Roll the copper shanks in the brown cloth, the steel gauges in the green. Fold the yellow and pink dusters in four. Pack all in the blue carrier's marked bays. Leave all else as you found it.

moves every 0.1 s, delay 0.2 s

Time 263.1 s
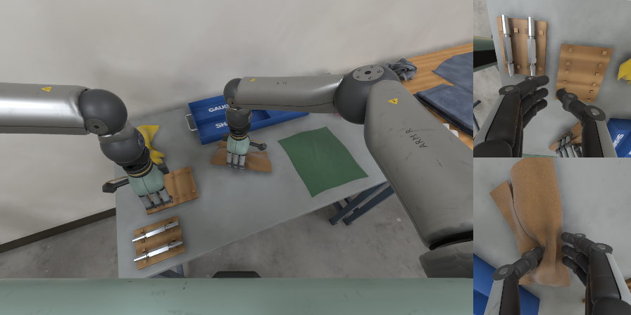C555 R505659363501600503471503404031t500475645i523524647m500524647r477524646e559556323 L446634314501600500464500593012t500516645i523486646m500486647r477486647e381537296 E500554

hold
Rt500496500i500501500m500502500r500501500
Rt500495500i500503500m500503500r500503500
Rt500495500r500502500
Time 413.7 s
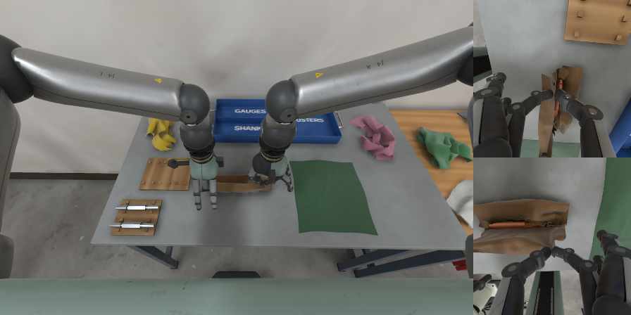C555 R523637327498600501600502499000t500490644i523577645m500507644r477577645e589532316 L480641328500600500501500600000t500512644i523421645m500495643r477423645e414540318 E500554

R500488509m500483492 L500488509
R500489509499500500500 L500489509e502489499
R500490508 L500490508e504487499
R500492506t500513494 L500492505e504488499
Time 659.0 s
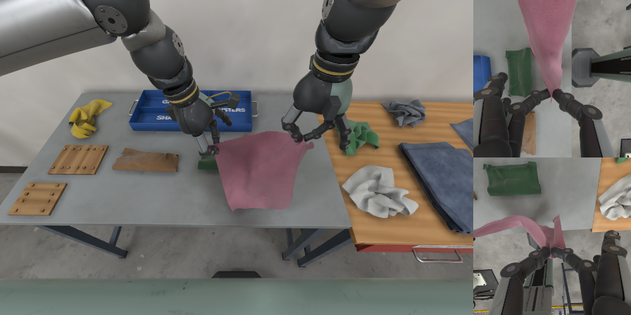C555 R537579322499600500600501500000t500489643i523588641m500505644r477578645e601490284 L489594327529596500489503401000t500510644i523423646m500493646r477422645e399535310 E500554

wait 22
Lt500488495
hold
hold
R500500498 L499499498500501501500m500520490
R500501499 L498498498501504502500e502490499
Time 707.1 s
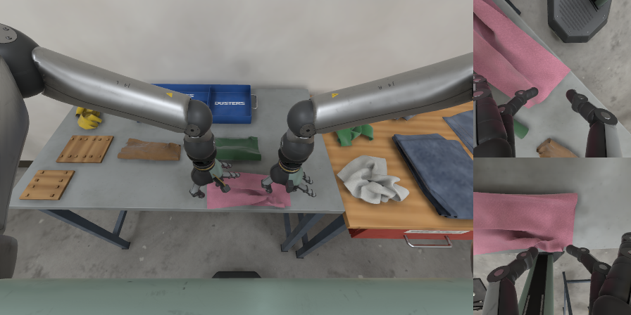C555 R537650327500600500600500500045t500468645i523603629m500531647r477603629e598538314 L480650328500600499421499439045t500532645i523399631m500469647r477397629e419538319 E500554

R501503514 L504503517501517500500e512497502
R500503513e495501502 L504503517500517500500e513499503
R500503512e494501503 L504503516500517500500
R499504512501500501500e494502503 L504504514500516500500
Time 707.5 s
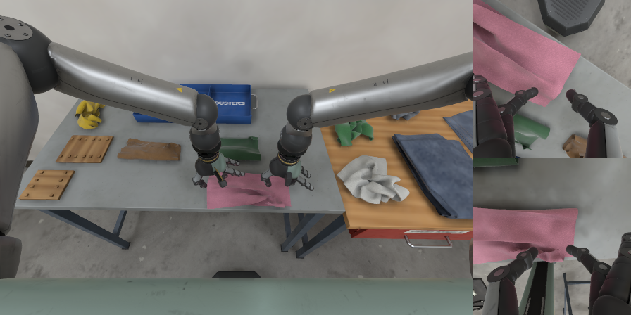C555 R537651333499600500600501500045t500468645i523603629m500531647r477603629e597538314 L482651336499600500408499460045t500532645i523399631m500469647r477397629e424537320 E500554

R500507510e497506502 L503507512500515500500
R500508510 L503508512501515500500
R500510508 L503510509501514500500
R500509506 L503509507500512500500
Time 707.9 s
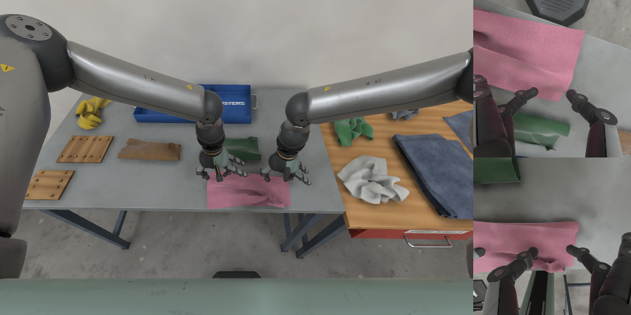C555 R538654339498600500600502500045t500468645i523603629m500531647r477603629e595539315 L484654343499600499401499484045t500532645i523399631m500469647r477397629e429537321 E500554

R500505502 L500506503500506500500
R499501500
hold
hold
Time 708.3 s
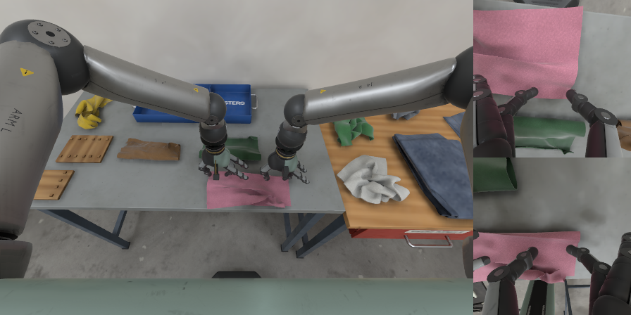C555 R538657342498600500600502500045t500468645i523603629m500531647r477603629e594542316 L485657346498600500400498501045t500532645i523399631m500469647r477397629e433539322 E500554

R500500499 L500500500
R500502499500500499500 L500502500
R500503499 L499503499
R499503499 L499503499
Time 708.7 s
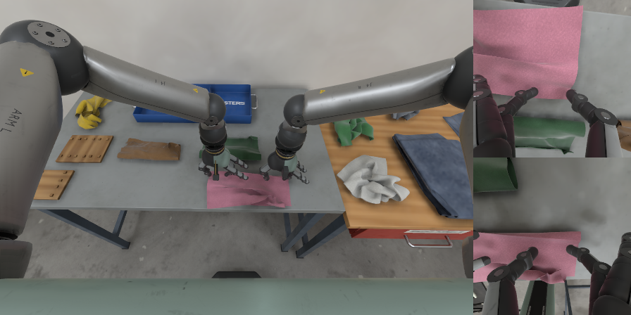C555 R538657342498600500600502500045t500468645i523603629m500531647r477603629e594542316 L485658346498600500400498501045t500532645i523399631m500469647r477397629e433539322 E500554

hold
hold
hold
R500500499 L499500499
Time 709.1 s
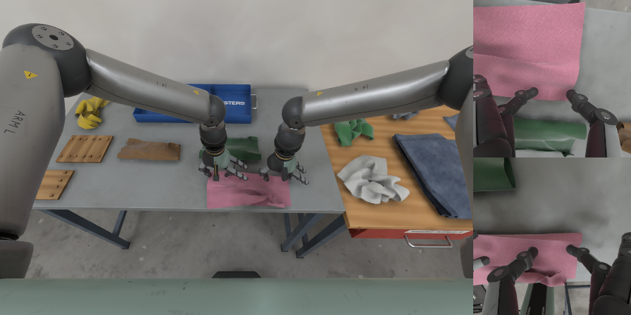C555 R537659342499600500600501500045t500468645i523603629m500531647r477603629e593543317 L485659346498600500400498501045t500532645i523399631m500469647r477397629e433540322 E500554

R500502499 L499502499
R500504499 L499504499
R500505499 L500504499
R500504499 L500503499500499500500
R500503499 L499502499
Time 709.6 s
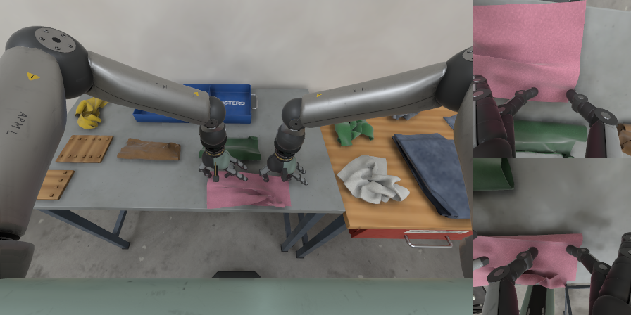C555 R538660342499600500600501500045t500468645i523603629m500531647r477603629e593544317 L484660346498600500400498501045t500532645i523399631m500469647r477397629e433541322 E500554

Le499505500
hold
hold
R499500499
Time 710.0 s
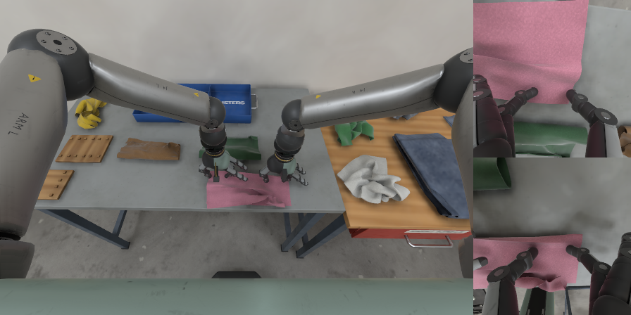C555 R538661342499600500600501500045t500468645i523603629m500531646r477603629e592544317 L484660347499600500400499500046t500532645i523399631m500469646r477397629e433542322 E500554

L500500499
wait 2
R500499500 L500500500
R500499501 L500500502
R499500503 L500500503
R499500505 L499500504
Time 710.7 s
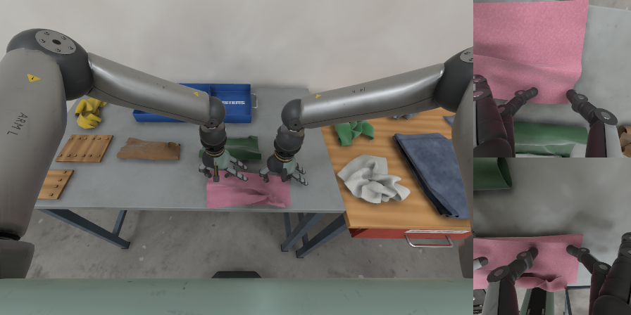C555 R538661342499600500600501500045t500468645i523603629m500531646r477603629e592544317 L485660347499600500400499500045t500532645i523399631m500469646r477397629e433542322 E500554

R499499506500500501500 L499500506m500499501
R499499507 L500500507
R500500506 L500500506501501501500
R499500505m500501501 L500501505
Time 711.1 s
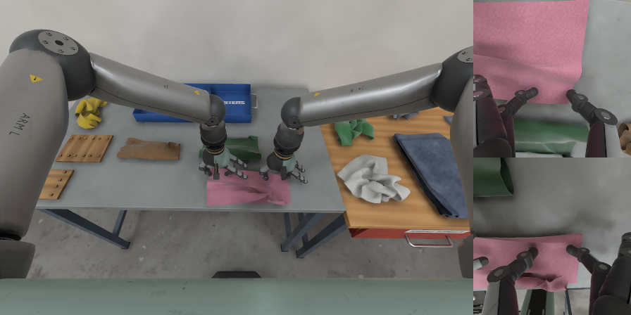C555 R538661344498600500600502500045t500468645i523603629m500531646r477603629e592544317 L485660349499600500400499500045t500532645i523399631m500469646r477397629e433542323 E500554

R499500504 L499501504
R500500503 L499501502
R500500501
hold
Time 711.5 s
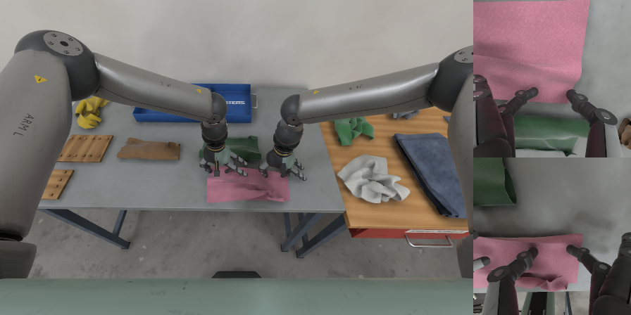C555 R537661347498600500600502500046t500468645i523603629m500531647r477603629e591545318 L485660352498600501400498501045t500532645i523399631m500469647r477397629e434543323 E500554

hold
R500491502499500500500t500498500m500502500 L500492492t500501500m500497500
R499482506498500500500 L500484482501499500500
R497483509496500500500 L501484471504499500500t500502500
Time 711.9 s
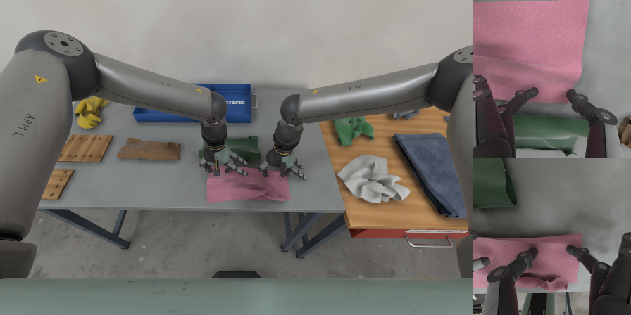C555 R537661348498600500600502500046t500468645i523603629m500531647r477603629e591545318 L485660352498600501400498501045t500532645i523399631m500469647r477397629e435543323 E500554

R494489511494501500500 L502490463506500500500
R490494511493502500500 L507494465507502500500e502495500
R486496510493503500500 L514497469507503500500e511495501
R482498507494503500500 L524498475506503500500m500501500
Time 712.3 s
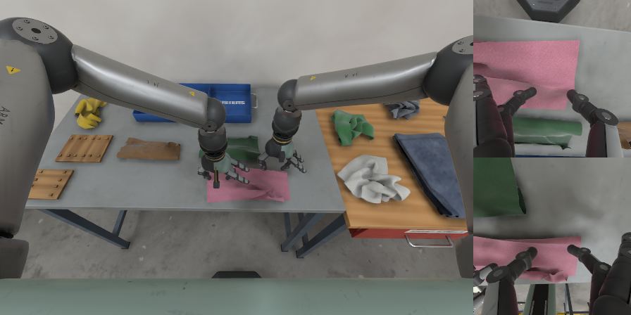C555 R536655352498600493600502498049t500466645i523603629m500533647r477603629e588542318 L486655339498600507400498500049t500534645i523399631m500467647r477397629e430538322 E500554

R477499504496503500500 L531499481504503500500
R469499500498502500500 L537500491502502500500
R464502495 L539502497
R464502494 L536502501e534507500
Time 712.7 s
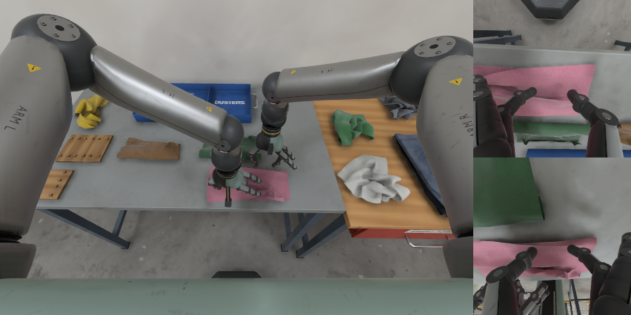C555 R527654355497599485600502494049t500466645i523603629m500533647r477603629e577544321 L497654330499599515400498505049t500534645i523399631m500467647r477397629e438538322 E500554

R471502494 L527502502e526505499
R483501496 L516501501
R494500498
L500499499
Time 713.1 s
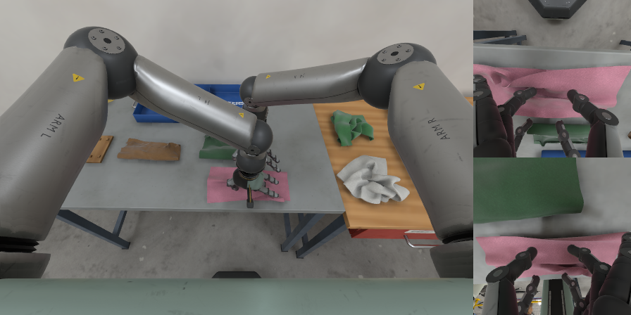C555 R513656353497599484600502494049t500466645i523603629m500533647r477603629e566547323 L511656331499599515400498505049t500534645i523399630m500467647r477397629e452541322 E500554

hold
R501500498
R502502497 L500501497
R502504496 L501504495
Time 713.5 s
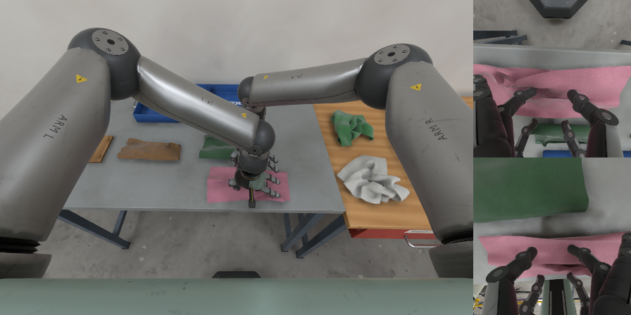C555 R512656353497599484600502494049t500466645i523603629m500533647r477603629e564547323 L511656331499599515400498505049t500534645i523399630m500467647r477397629e453542322 E500554

R502505496 L501505494501501500500
R502504496 L501504494
R502502496
R501500498
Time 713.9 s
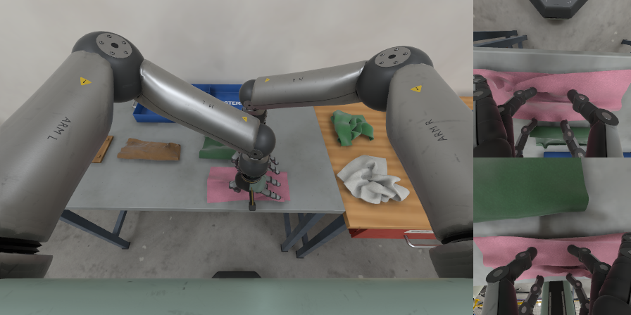C555 R513658352497599484600502494049t500466645i523603629m500533647r477603629e565548323 L512658329499599516400498506049t500534645i523399630m500467647r477397629e454543322 E500554

L499500499
hold
hold
hold
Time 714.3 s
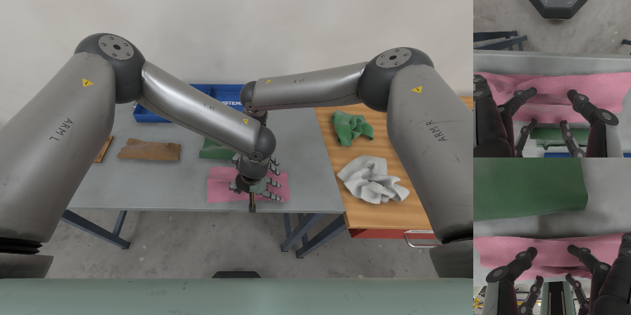C555 R514659352497599484600502494049t500466645i523603629m500533647r477603629e566549323 L512659329499599516400498506049t500534645i523399630m500467647r477397629e454543322 E500554

R500501499501499499500 L500501499
R499504499 L500503499
R499506499500500500500 L500504499
R499507499 L500505499500499499500
R500506499 L500505499
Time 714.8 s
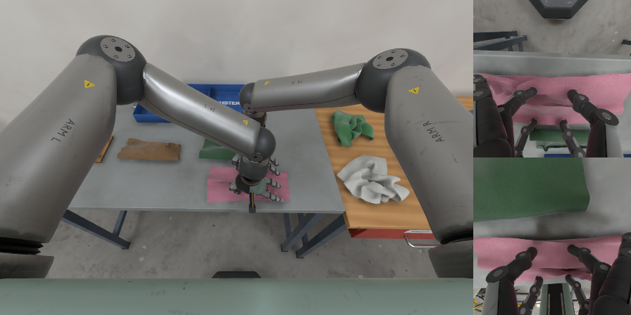C555 R514660352498599485600501495049t500466645i523603629m500533647r477603629e565549323 L512660329499599516400498506049t500534645i523399630m500467647r477397629e454544322 E500554

R499504498 L500504499
R499502499 Lm500499500
R500502499
Rt500499500
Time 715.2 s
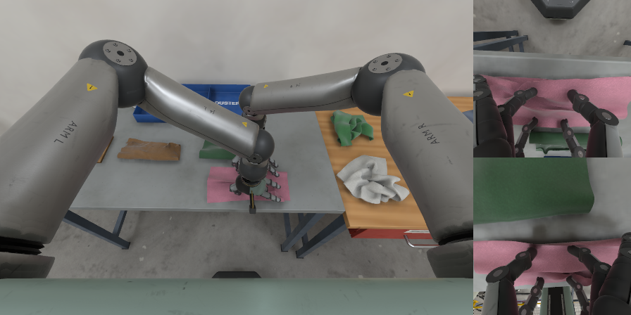C555 R514662352498599485600501494049t500466645i523603629m500533647r477603629e565551323 L512661329500599516400499505048t500534645i523399630m500468646r477397629e454546323 E500554

Lm500498501
L499502499
hold
Rt500499500 L498503499499500501500
Lm500497502
R499503499 L498504499
hold
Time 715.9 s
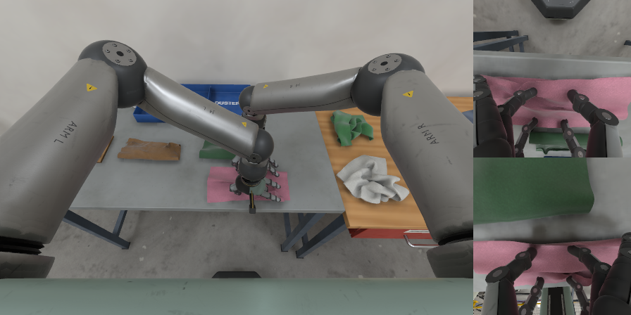C555 R514662352498599485600501494049t500466645i523603629m500533646r477603629e564551323 L512661329500599516400500505048t500534645i523399630m500468646r477397629e454546323 E500554

L498504499500501501500
Rt500498500
L498504499499500501500m500497502
hold
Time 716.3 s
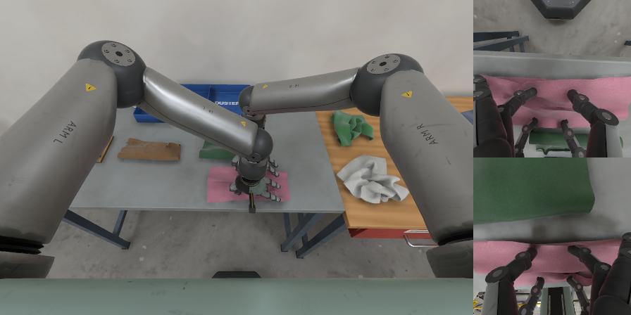C555 R514662352498599485600501494049t500466645i523603629m500533646r477603629e564551324 L512662329501599516400500506049t500534645i523399630m500468646r477397629e453546323 E500554

Lm500497502
hold
Rt500501500m500498500 Lt500499500i500499499m500500501
Rt500503500i500499501m500495500 Lt500496500m500505500r500501501
Rt500509499i500495504m500486498r500497502 Lt500492498i500502502m500511498r500506505
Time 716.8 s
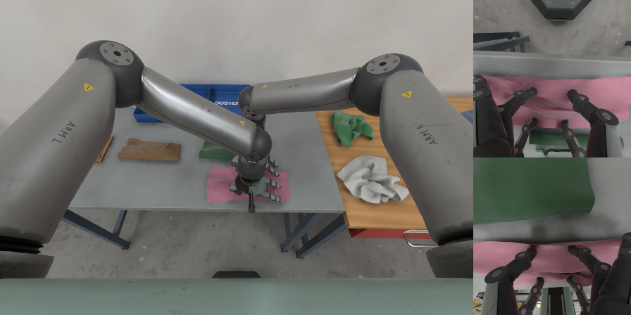C555 R514662352498599485600501494050t500466645i523603629m500533646r477603629e564551324 L512661329501599515400501506049t500534645i523399630m500468646r477397629e453546323 E500554

Rt500515497i500494505m500478494r500494505 Lt500490498i500505504m500515497
Rt500516497i500494505m500478494r500494505 Lt500490498i500507506m500515497r500506505
Ri500494505m500488497r500494505 Lt500492499i500507506r500506505
Rt500506500i500494505m500498501r500494505 Li500507505m500503501r500506505
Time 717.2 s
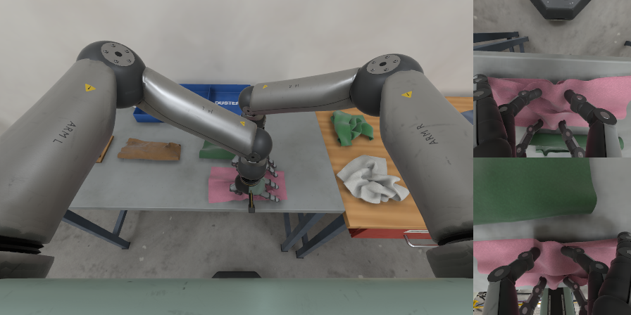C555 R513662352498599485600502494025t500474643i523598633m500517643r477599632e564551323 L512662329501599515400500506031t500527644i523403634m500479644r477402633e453546323 E500554

Ri500493505m500503503r500493505 Lt500497501i500504503m500499502r500507505
Rt500500502i500493504m500504503r500493505 Lt500499501i500500499m500497502r500503502
Rt500499502i500497502m500504502r500497502 Lt500500501i500496497
Rt500495502i500505496m500507502r500505497 Lt500503501i500492494m500493502r500494495
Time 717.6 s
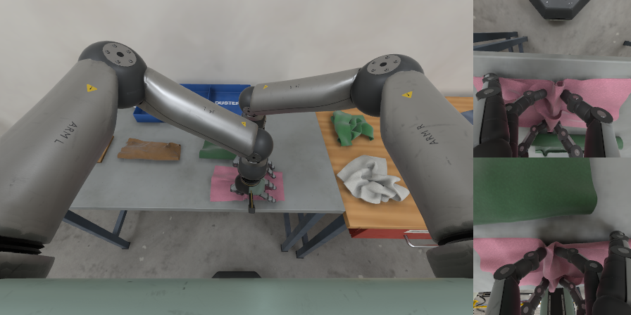C555 R513663352497599485600502494012t500482642i523591638m500512643r477591638e564551323 L512662329500599515400499506020t500522643i523411640m500484644r477409639e454546323 E500554

Rt500490502i500512491m500512502r500508494 Lt500506502i500492494m500490503r500491493
Rt500489502i500512491m500512502r500509493 Lt500507502i500487490m500489503r500490492
Rt500488502i500509493m500511502r500508493 Lt500508502m500489503r500492494
Rt500489502m500509502r500507494 Lt500507501m500489503
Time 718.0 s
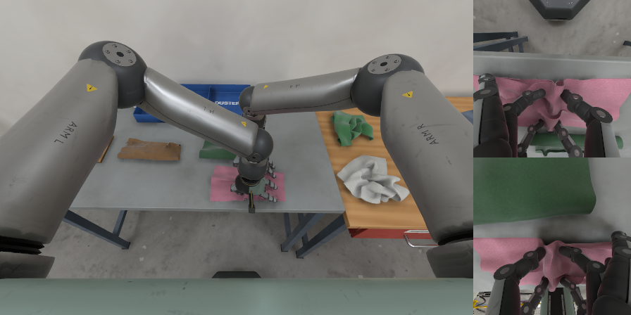C555 R513662352497599485600502494023t500479643i523596634m500520645r477595636e564551323 L512662329500599515400499506024t500523644i523406637m500481644r477403634e454546323 E500554

Rm500508501 Lt500507501m500489503
Rt500492501m500507501 Li500497497m500489503
Rt500500501m500499500 Lt500502501m500491503
Rt500507499i500499500m500489498r500497503 Lt500498500i500499499m500500501
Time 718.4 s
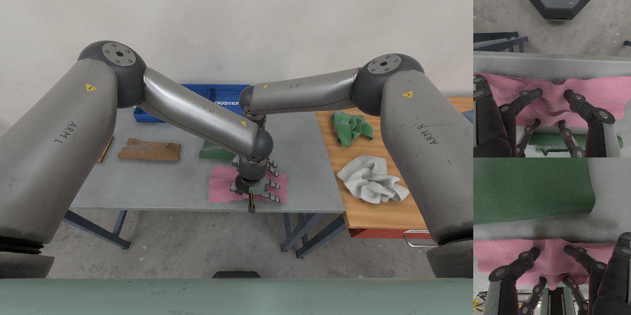C555 R513662352498599485600502494038t500471645i523601630m500527646r477603629e564551323 L512662329500599515400499506034t500529645i523399631m500477645r477397629e454546323 E500554

Rt500513497i500496503m500481495r500494505 Lt500492498i500501500m500508499r500503502
Rt500515496i500494505m500478493r500494505 Lt500488497i500503503m500515496r500506505
Rt500514496i500494504m500483494r500494505 Lt500485496i500505504m500519494r500506505
Rt500507499i500496503m500494499r500494505 Lt500487496i500506504m500515495r500506505
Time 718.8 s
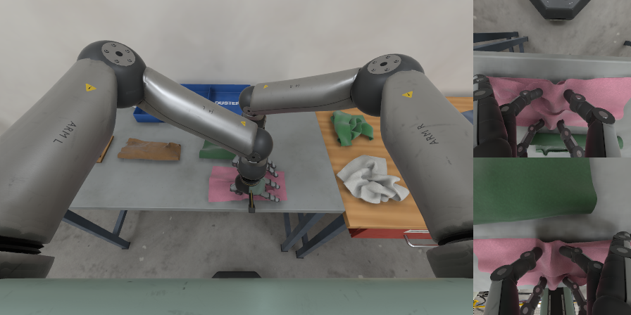C555 R513662352497599485600502494020t500478643i523596635m500515643r477599632e565551323 L512662329500599515400500506029t500526644i523402633m500480645r477399631e454546323 E500554

Rt500502501i500497502m500502503r500494505 Lt500493499i500506504m500505499r500506505
Rt500499502m500504504r500494505 Lt500498501i500507504m500498503r500507505
Ri500502498m500504503r500497502 Li500503502m500497503r500504502
Rt500496502i500508494m500507502r500504497 Lt500503502i500496497m500493503r500497497
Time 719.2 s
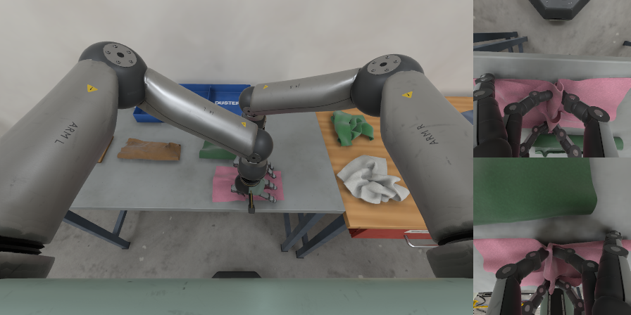C555 R513663352498599485600502494004t500486642i523589640m500507642r477593638e564551323 L512662329500599515400499506004t500515641i523409638m500493641r477406636e454546323 E500554

Rt500492503m500511503 Lt500507503i500488492m500488504r500490492
Rt500491503i500515488m500511503r500512490 Lt500508503i500487490m500487504r500489492
Rt500491503m500510502r500509493 Lt500508503m500488504
Rt500491502i500509493m500509501r500507494 Lt500508502m500488503r500496497
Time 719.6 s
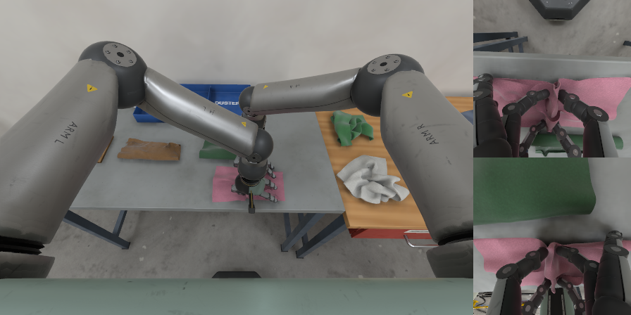C555 R513662352498599485600502494013t500484643i523591638m500515645r477594637e564551323 L512662329500599515400499506012t500517643i523404635m500487644r477403634e454546323 E500554

Rt500492502i500506495m500508501r500506495 Lt500508502m500489503
Rt500492502r500503497 Lm500489503
Rt500498501m500501501 Lt500499500m500499501
Rt500505499i500499500m500491498r500499501 Lt500493498i500503503m500509498r500502502
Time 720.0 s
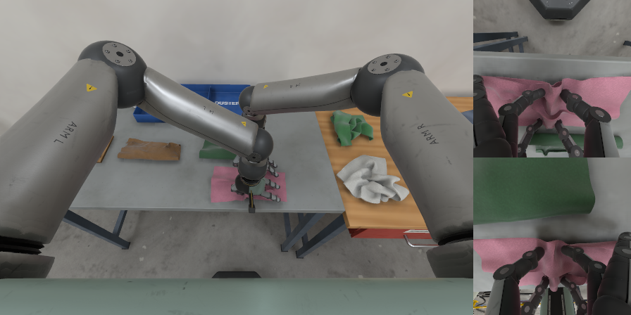C555 R513662352498599485600502494027t500478644i523601630m500523646r477602630e564551323 L512662329500599515400499506024t500523645i523398629m500481645r477397629e454546323 E500554

Rt500511497i500496504m500483495r500497502 Lt500487496i500506505m500517495r500505504
Rt500514495i500494505m500478492r500495504 Lt500485495m500519493r500508506
Rt500513496i500494505m500483493r500493505 Lt500488496i500506505m500515494r500507505
Rt500509498i500494505m500490497r500494505 Lt500493498i500506505m500507498r500506505
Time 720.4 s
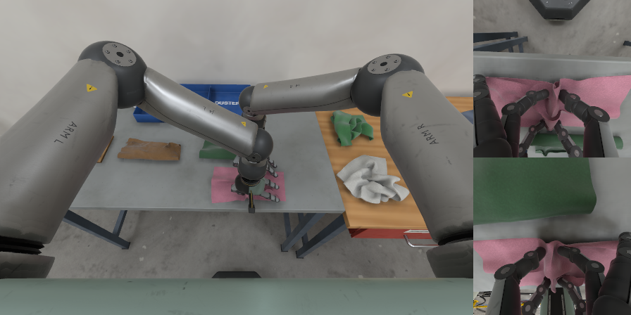C555 R513662352497599485600502494011t500483643i523600631m500512643r477599633e564551323 L512662329500599515400499506007t500516642i523401633m500491642r477401632e454546323 E500554

Rt500508498i500494505m500492497r500493505 Lt500494499i500507505r500507504
Ri500493505m500492498r500493504 Li500506504m500506499r500507504
Rt500509497i500495503m500489496r500495503 Lt500491497m500510496r500507504
Rt500509497i500497502r500494503 Lt500490497i500505503m500512495r500507504
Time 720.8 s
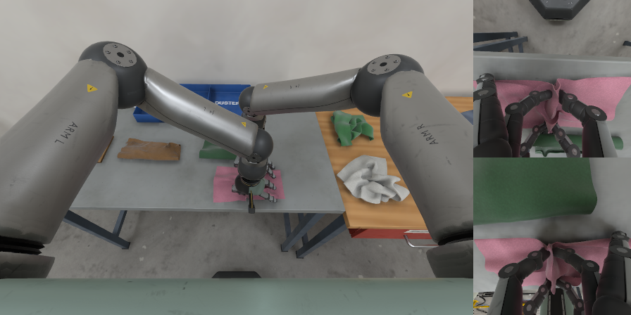C555 R513663352497599485600502494001t500488642i523593637m500507642r477591638e564551323 L512662329500599515400499506002t500513642i523409638m500493642r477410639e454546323 E500554

Rt500510497i500497502m500488495r500493504 Li500505503m500513495r500507504
Ri500495503 Lt500489496i500505503r500507504
Rt500510496i500497502m500487494r500495503 Li500504502m500513494r500505503
Rt500511496m500486494 Lm500514494
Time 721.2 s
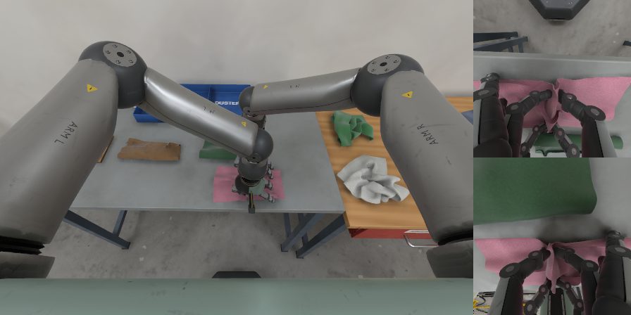C555 R513662352497599485600502494000t500489643i523588641m500507643r477583643e564551323 L512662329500599515400499506002t500513643i523414642m500493643r477418643e454546323 E500554

Ri500499500 Li500502501r500502500
Ri500500499 Li500503501r500500499
Ri500499500 Lt500488496r500501500
Ri500497502r500500499
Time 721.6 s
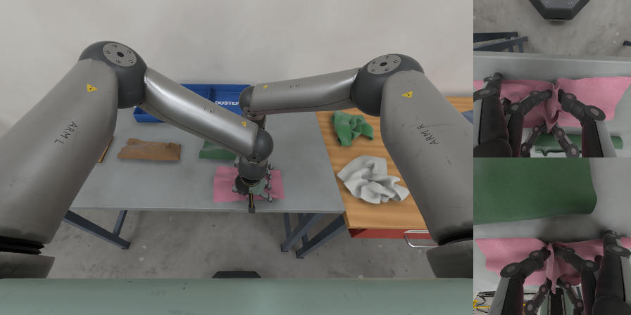C555 R513662352497599485600502494000t500489643i523585642m500507643r477580645e564551323 L512662329500599515400499506001t500513643i523417643m500493643r477422645e454546323 E500554

Ri500495503m500485493 Li500504501
Rt500511495i500496502 Lt500488495m500515493
Ri500499500r500499501 Li500502501
Ri500499500
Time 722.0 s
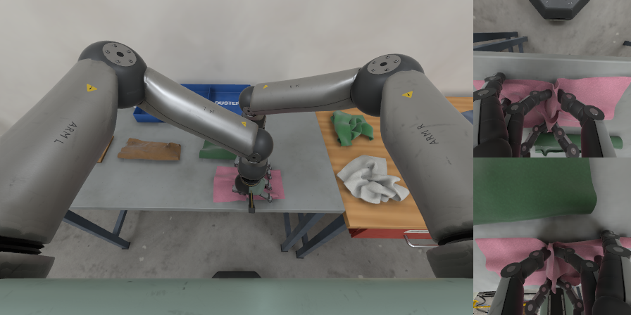C555 R513662352497599485600502494000t500489643i523582644m500507643r477579644e565551323 L512662329500599515400499506001t500512644i523421644m500493644r477423645e454546323 E500554

Ri500498501r500498501
R501501499i500497501 L500502499
R502499499i500497501 L500500499
R502496499i500497501 L500496498
R501491499 L500492498501500499500t500488495
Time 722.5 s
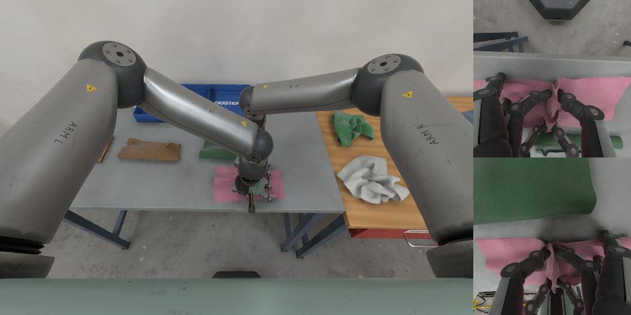C555 R513662352498599485600502494000t500489643i523580644m500507643r477577645e564551323 L512662329500599515400499506001t500512644i523421645m500493644r477423645e454546323 E500554

R500488498 L500489499
R500486498 L499487498
R500485499 L500485498e499487499
R500482499499500500500 L501482499
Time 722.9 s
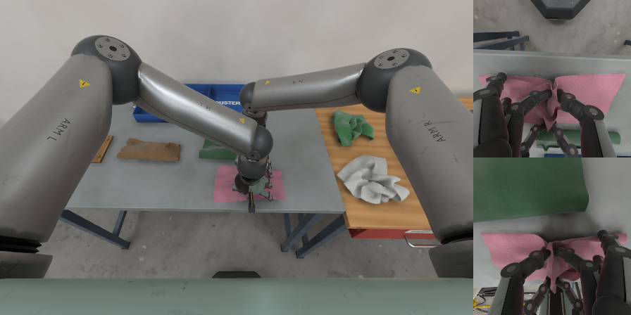C555 R514659351498599485600501494000t500489643i523578645m500507643r477577645e566549323 L512658329501599516400500506001t500512644i523422645m500493644r477423645e452544322 E500554

R500479499 L500478499
R500474499 L499474500m500516493
R499470499 L499471499
R499468498 L499469498t500488495
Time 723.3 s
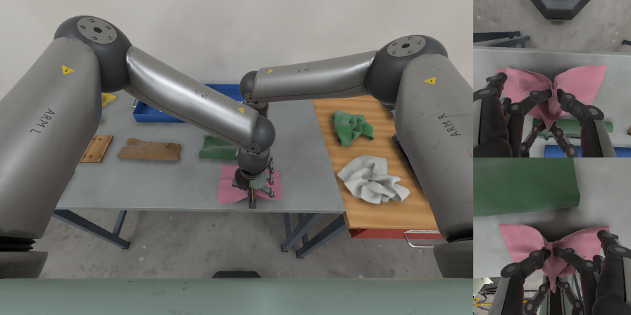C555 R514650352498599484600502494000t500489643i523578645m500507643r477577645e567544323 L512650329501599516400500506001t500512644i523422645m500493644r477423645e451538322 E500554

R500468498 L500468499
R500469499 L500468500t500487494m500516492e494480496
R500472499 L500471499e496479495
R500475499 L500475499
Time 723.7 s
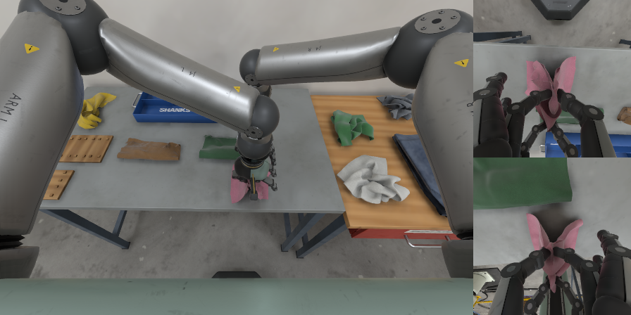C555 R514636352497599484600502494000t500489643i523578645m500507643r477577645e570536322 L512636328501599516400500506001t500512644i523422645m500493644r477423645e448530321 E500554

R500480499 L500481499
R500486499 L500486499
R500492499 L499492499
R500496499
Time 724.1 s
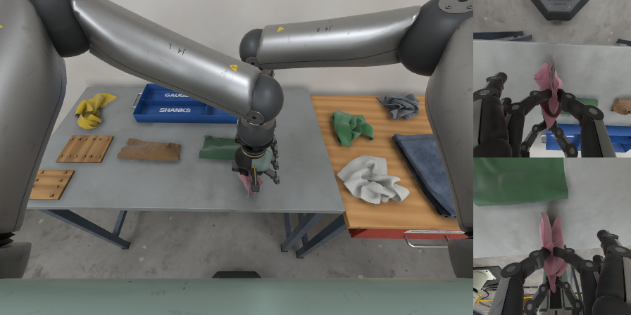C555 R514627352497599484600502494000t500489643i523578645m500507643r477577645e570530320 L512627329501599516400500506001t500512644i523422645m500493644r477423645e447522319 E500554

hold
L500499499
hold
hold
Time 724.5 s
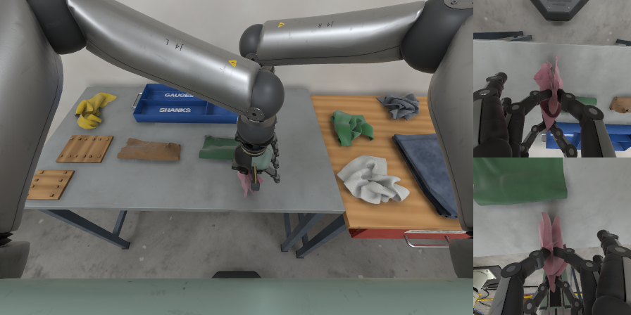C555 R514625352497599484600502494000t500489643i523578645m500507643r477577645e571529320 L512625329501599516400500506001t500512644i523422645m500493644r477423645e446521318 E500554

hold
hold
hold
hold
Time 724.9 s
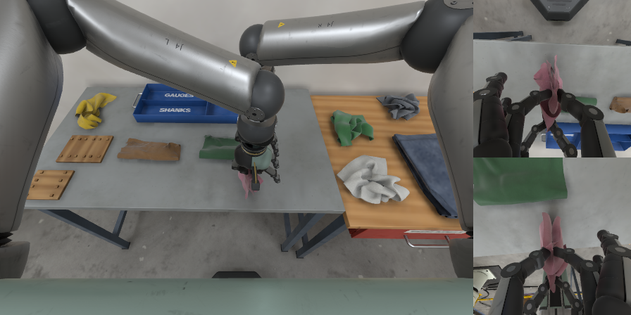C555 R514626352497599484600502494000t500489643i523578645m500507643r477577645e571529320 L512625329501599516400500506001t500512644i523422645m500493644r477423645e446521318 E500554

hold
hold
hold
hold
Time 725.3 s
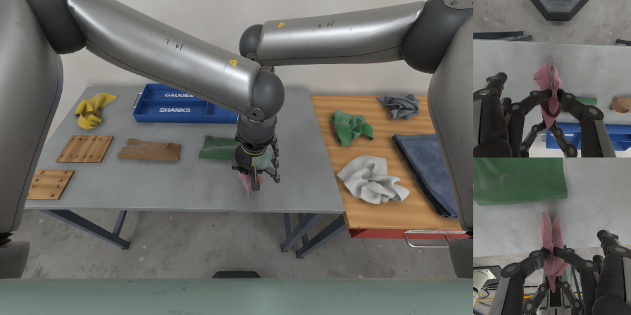C555 R514626352497599484600502494000t500489643i523578645m500507643r477577645e571529320 L512625329501599516400500506001t500512644i523422645m500493644r477423645e446521318 E500554

hold
hold
hold
hold
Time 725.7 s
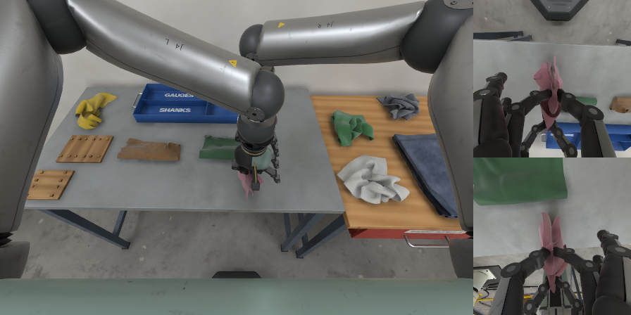C555 R514626352497599484600502494000t500489643i523578645m500507643r477577645e571529320 L512625329501599516400500506001t500512644i523422645m500493644r477423645e446521318 E500554

hold
R503499497501504500500 L500499498500504500500
R507498495501509500500 L500498496500509500500
R511498492500514500500 L501497495500513499500
R514498490500517500500e522501496 L502497494500517499500
